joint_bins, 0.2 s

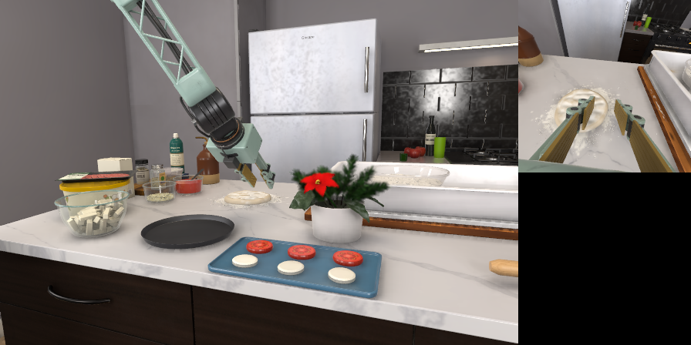R joints 46 48 98 104 31 45, 856 -602 76, 76 -7 -64, -9 -100 0, 51. Torso joints 161. Base. Camera -153 -986 286, 92 35 -17, 36 -93 -2

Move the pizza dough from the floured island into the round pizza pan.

126 133 123 130 127 127 75 128 128 128 128
